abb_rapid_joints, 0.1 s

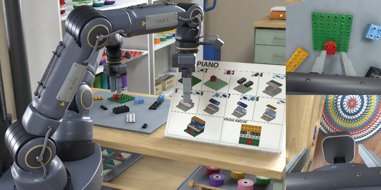R joints -36 39 5 65 -18 91 43, 440 41 258, 0 0 -100, 0 -100 0, 110. L joints 70 30 -25 65 12 68 -42, 88 741 64, 0 0 -100, 78 -63 0, 30. Torso joints 430. Base. Camera 494 -1295 642, -13 95 -28, 99 13 -3
T_ROB_R: MoveAbsJ [-36.5,38.8,4.9,64.9,-17.6,90.5,42.9], vmax, fine, tool0;
T_ROB_R: g_MoveTo 110.0;
T_ROB_L: MoveAbsJ [69.8,29.7,-25.2,64.9,12.3,67.7,-41.5], vmax, fine, tool0;
T_ROB_L: g_MoveTo 30.5;
Set_torso [430.0];
Set_base [0.0,0.0,0.0];

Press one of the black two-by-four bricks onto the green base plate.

T_ROB_L: MoveAbsJ [64.6,22.2,-25.3,76.9,8.4,62.9,-41.6], vmax, fine, tool0;
